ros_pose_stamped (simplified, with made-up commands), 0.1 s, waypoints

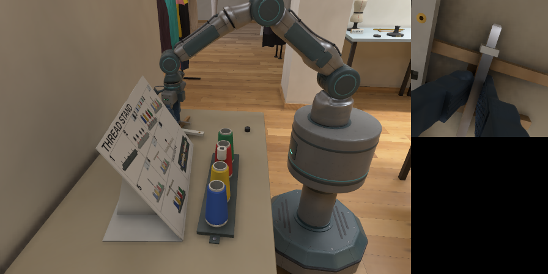R 661 135 13, -1 -1 -100, -16 -99 1, 9. Base. Camera 378 1143 558, 14 -85 -51, -99 -15 -2
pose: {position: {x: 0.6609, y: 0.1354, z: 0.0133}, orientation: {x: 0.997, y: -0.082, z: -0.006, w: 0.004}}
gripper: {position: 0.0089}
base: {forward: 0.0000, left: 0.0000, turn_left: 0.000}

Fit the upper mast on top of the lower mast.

pose: {position: {x: 0.6610, y: 0.1358, z: 0.0131}, orientation: {x: 0.997, y: -0.082, z: -0.005, w: 0.003}}
gripper: {position: 0.0000}
base: {forward: 0.0000, left: -0.0002, turn_left: 0.000}
